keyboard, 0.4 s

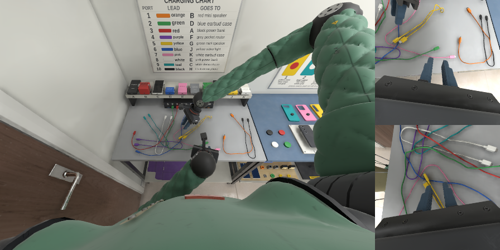R -18 672 472, -44 88 -17, -37 0 93, 25. L 92 605 287, 18 74 65, 97 -1 -26, 21. Base. Head -9 54. Camera 1549, 0 82 58, 100 0 0

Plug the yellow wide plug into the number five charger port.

R> d18 f19 s22 q16 B 0 0 0.1
